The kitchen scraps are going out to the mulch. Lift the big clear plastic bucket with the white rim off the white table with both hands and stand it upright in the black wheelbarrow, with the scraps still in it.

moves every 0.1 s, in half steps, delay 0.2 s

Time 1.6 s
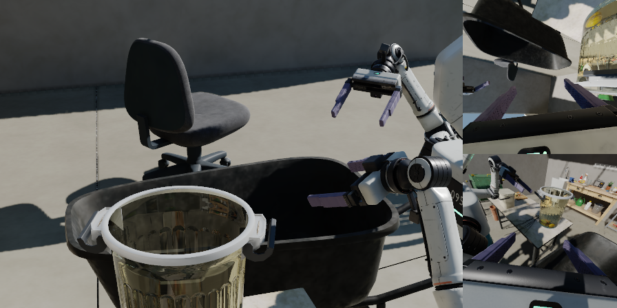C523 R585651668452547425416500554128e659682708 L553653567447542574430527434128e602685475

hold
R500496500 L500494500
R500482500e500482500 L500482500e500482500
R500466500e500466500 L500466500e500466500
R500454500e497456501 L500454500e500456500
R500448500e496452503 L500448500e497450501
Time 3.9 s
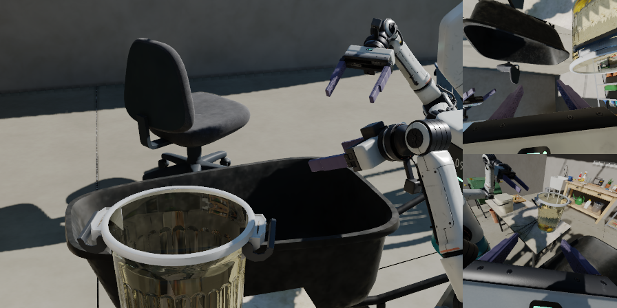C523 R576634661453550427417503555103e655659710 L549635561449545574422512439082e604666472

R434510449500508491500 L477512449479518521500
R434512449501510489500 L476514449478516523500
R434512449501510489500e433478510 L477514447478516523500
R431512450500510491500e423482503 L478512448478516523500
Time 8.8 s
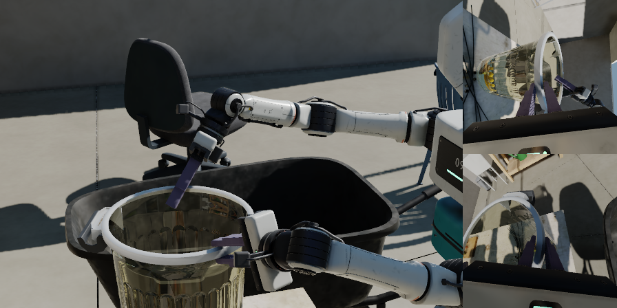C523 R464670576452577459496545589022e555643644 L492663515447543573474410535021e597660481

R499486502 L500486500
R500468504 L502468501
R503440508 L505442504499500502500
R507422514 L508430511
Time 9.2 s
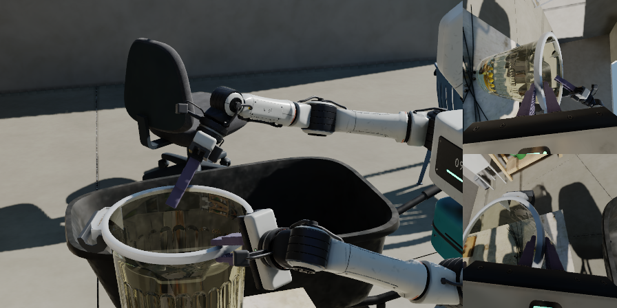C523 R464670576453578460496544590022e555642643 L492662515447544573473410535021e597659481

R511424523 L513430519e493474506
R513434528 L514440527
R512448530 L513454528
R510462527 L513468524
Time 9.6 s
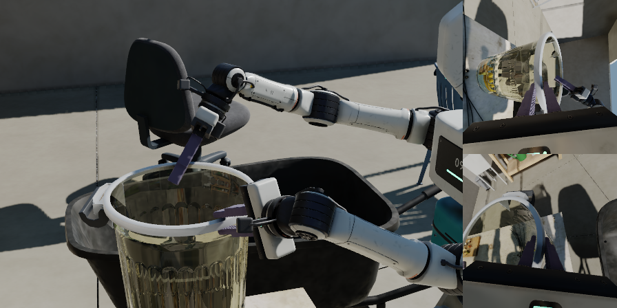C523 R466656580453578460496544590022e556635642 L494648519447543573474410534021e596653482

R506480516 L509484513
R502490505
hold
hold
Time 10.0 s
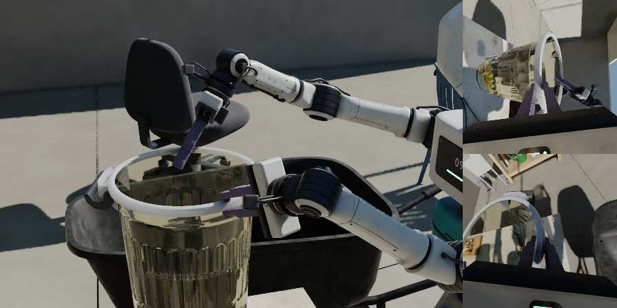C523 R468650584452578460496544590022e557632646 L496642523447543573474410534021e596652482

R512488526 L514492522
R523482551 L524486547
R536478574496502500500 L535480572
R543476587 L540480583500504500500
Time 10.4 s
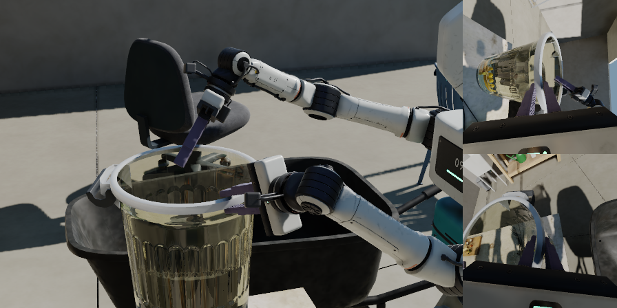C523 R469649587452578460496543590022e558632648 L497641527446543573474410534021e596653482

R547478593496502500500 L544482589
R548478596496502500500 L545482592499506502500
R549480596496504500500 L545484592e487508523
R551484597496504500500 L545488592500506500500e488510525
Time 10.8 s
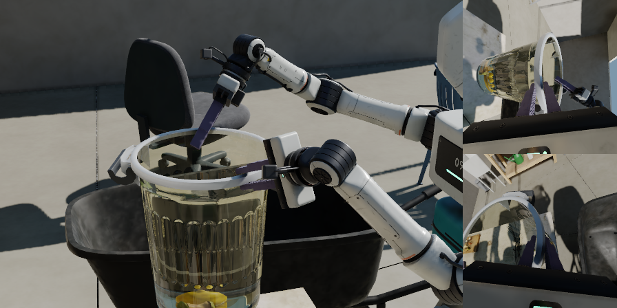C523 R478645606451578461497544590022e562634666 L505637545447543573474410535021e596658482

R549486596496504498500 L543490591500508500500e487504527
R550486595496506500500 L542488589500508500500e485498531
R552486596496506500500 L542490589500508500500
R552488596496506500500 L543492591500508500500
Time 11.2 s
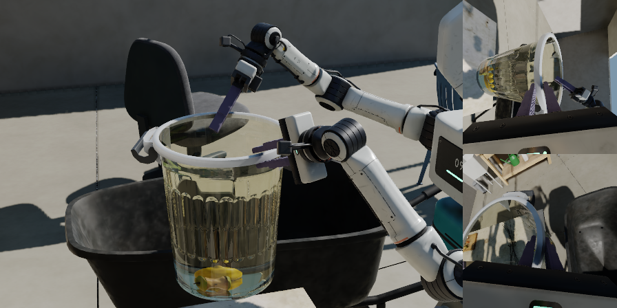C523 R489643627450578462500543590022e571637682 L514635565449543574475410535021e594660487

R550490595496506500500 L541494590500508500500
R550492595496506500500 L542496589500510500500
R552490596497506501500 L541498590
R551490597497506501500 L541500590502508501500
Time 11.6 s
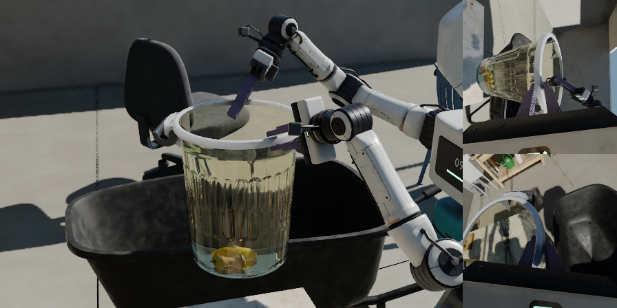C523 R500641648449578464503544590022e582640695 L522633585452543576477410536021e591659494

R552488596499506502500 L541500590502510501500e488500549
R552488596499506502500 L542502589504510502500e489504550
R552488596499506502500 L541504590504508502500e492504549
R551488597501506503500 L541506590504508502500e494504550
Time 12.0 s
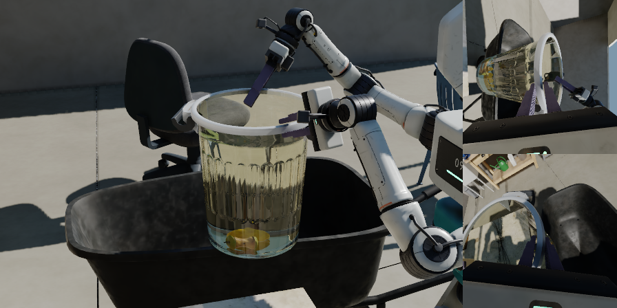C523 R511640669447578468507542591022e595642704 L531634605455541579479409536021e588658504

R549490596501506503500 L541510590504508502500e497506549
R549494596503506504500 L541518590505508503500e499514553
R548508594504506502500 L540532588505508503500e503522546
R545524588504506502500 L538548584505508503500e502516528
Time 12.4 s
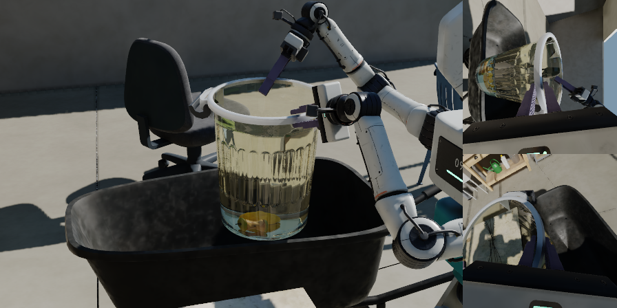C523 R522639690444579473510538592022e606644709 L539635625458537583482407532021e586660515

R539542576504504502500 L532566573505506503500e506528520
R534556565504504502500 L528580562505506503500
R526570552502502501500e572522507 L524590551e507530512
R520578543500500500500e563522503 L522596542502504501500e519558516
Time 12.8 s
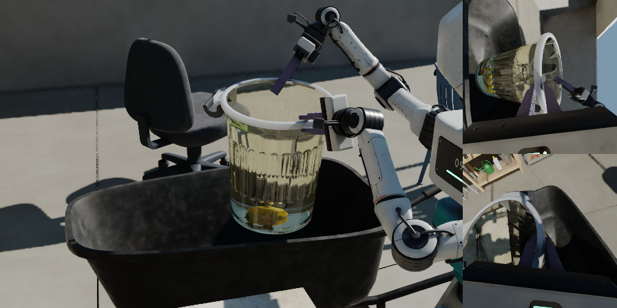C523 R531646709442579480512533594022e619647713 L546647643460531586485405527021e587665523

R514584531500500500500e557520501 L517600530e529576518
R512590526e552518498 L515604525500502500500e529566509
R508596520e544516496 L511606519e526552501
R505600513e536514495 L507610512e528550498
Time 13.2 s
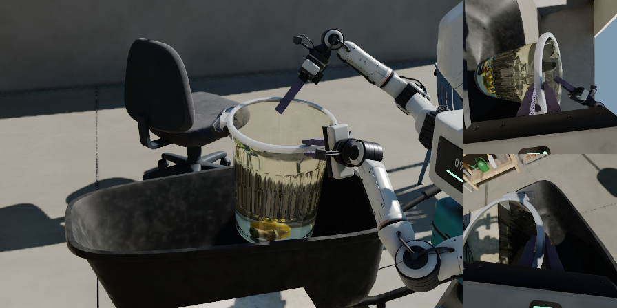C523 R535665718440578483512530594022e635652714 L550668652460527588486404524021e592680527

R503600508e529514496 L504610506e529546496
R502600505e520512496 L503610504
R503600504e512512497 L503610504e530542501
R501600503e506512496 L502610501e531538504
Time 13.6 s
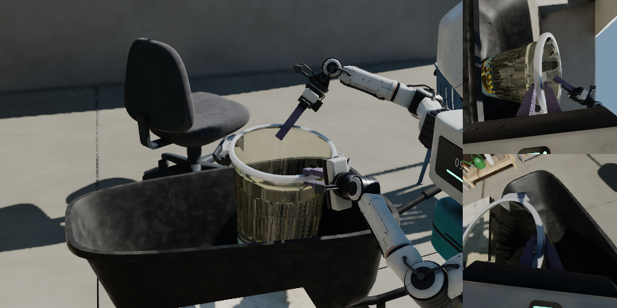C523 R536688721440578483512530594022e645656713 L551691655461526588486404523021e599692527

R500594500e498510499 L502604501e525528503
R502586501e496510500 L502596501e517520506
R502570501e491508500 L500580500e514514507
R502556501e488508501 L500566500
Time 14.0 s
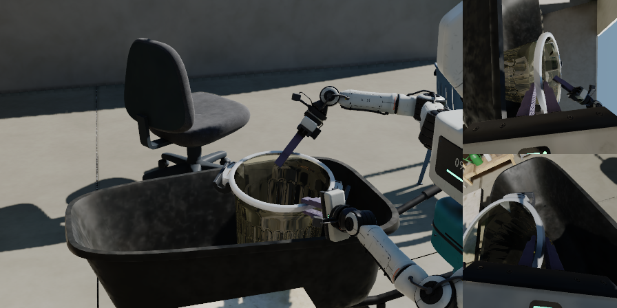C523 R536711721440578483512531594022e648659712 L551713656461526588486404522021e606700527

R502540501 L500550500
R502526501 L500536500
R501510498 L501520498
hold
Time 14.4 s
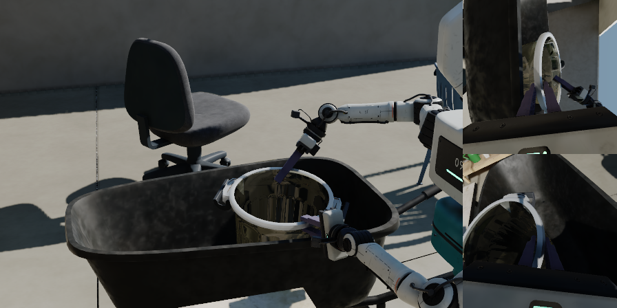C523 R535723722440578483512531594022e648661712 L551726656461526588486404522021e608703528

hold
R501504498
L499514497494500499519
hold
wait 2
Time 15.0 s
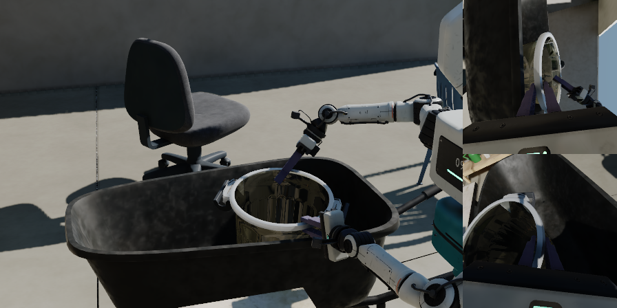C523 R536723722440578482512531594022e647662712 L551726656461526588486404522021e609703529

hold
L500498500
L501498498
R500500504 L505494485
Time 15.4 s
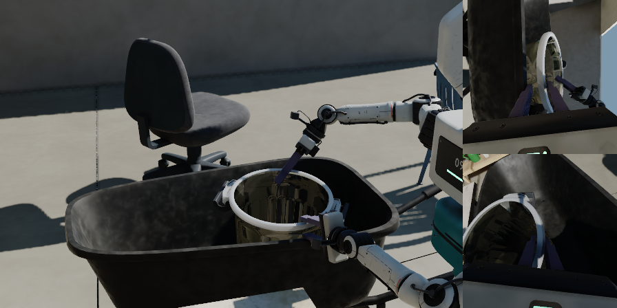C523 R535724722441578482513531594022e647661712 L551728656461528588486404524039e609703529

R498500513 L512488470
R494502522496500498500 L521482457
R492502531496500498500 L525474448
R489504537495500497500 L525470443
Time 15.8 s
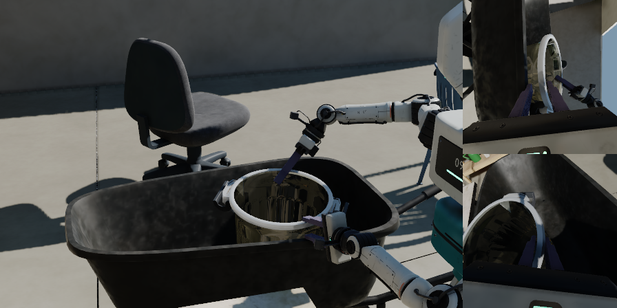C523 R535725724442579480513533594022e645662712 L553726650461529587486404525040e611706522

R490506540494502499500 L525466443
R488508539491502500500 L526462446
R488510539491502500500 L525458448
R490512535490502498500e452506499 L520456452
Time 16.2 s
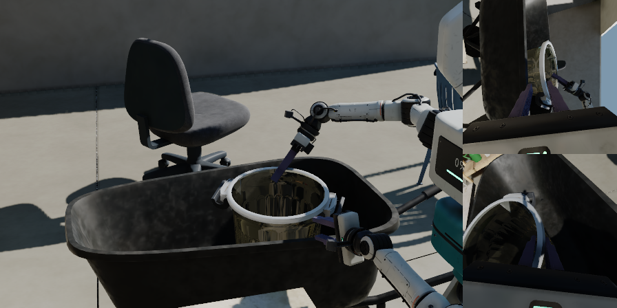C523 R533727732443579477512536592022e639661713 L558719639461529587486404525040e613708512

R492514531490504498500e452502499 L517458459
R492514525490502498500e451496497 L515462469
R496510522492502498500e452492499 L512468475
R497506516495502497500e461486499 L509476482
